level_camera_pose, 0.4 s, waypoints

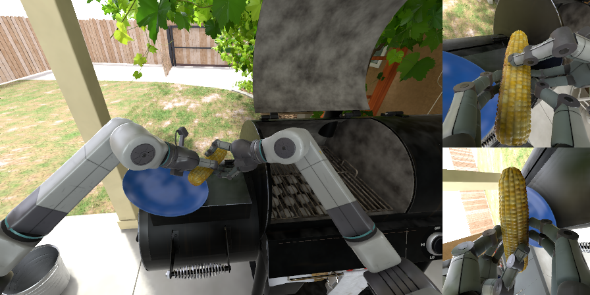R -18 345 456, -75 52 41, 46 86 -23, 40, tips 0 -30 145, 12 27 146, -12 27 147. L -38 350 438, 55 64 54, 83 -34 -45, 39, tips 0 29 145, 12 -27 146, -12 -27 146. Camera 1461, 1 54 84, 100 -1 0
R495586364425552541546586477040t500500500i500500500m500500500 L491587359555564554583466455039t500500500i500500500m500500500

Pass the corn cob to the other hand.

R495586364425552540547586477045t500497500i500502500m500502500 L491587359555564554583466455024t500474491i500519495m500518495
